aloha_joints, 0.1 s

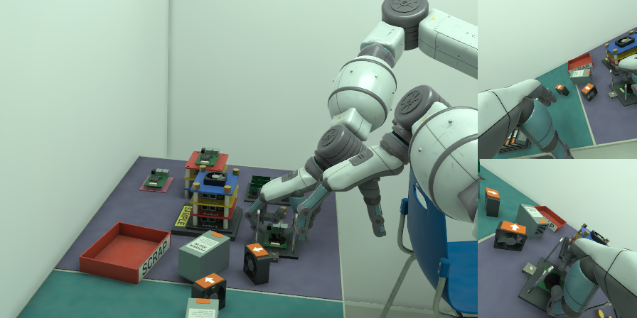R joints -29 122 36 122 39 -56 101, 698 -320 24, 6 -1 -100, 96 -27 6, 21, tips 24 29 133, 25 87 135, 9 54 92. L joints 119 29 -83 123 54 -97 90, 641 -50 179, 0 0 -100, -100 0 0, 119, tips 22 14 152, 30 -130 154, 6 -130 154. Torso joints 368. Camera 1000 915 695, -15 -92 -36, -99 15 5
[2.082, 0.505, -1.445, 2.148, 0.943, -1.701, 1.563, 1.00, 0.022, 0.014, 0.152, 0.030, -0.130, 0.154, 0.006, -0.130, 0.154, -0.513, 2.135, 0.633, 2.131, 0.683, -0.970, 1.769, 0.18, 0.024, 0.029, 0.133, 0.025, 0.087, 0.135, 0.009, 0.054, 0.092, 0.368]

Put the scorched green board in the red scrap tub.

[2.082, 0.505, -1.445, 2.148, 0.943, -1.701, 1.563, 1.00, 0.022, 0.014, 0.152, 0.030, -0.130, 0.154, 0.006, -0.130, 0.154, -0.517, 2.136, 0.634, 2.130, 0.678, -0.970, 1.773, 0.18, 0.024, 0.029, 0.133, 0.025, 0.088, 0.135, 0.009, 0.054, 0.093, 0.368]
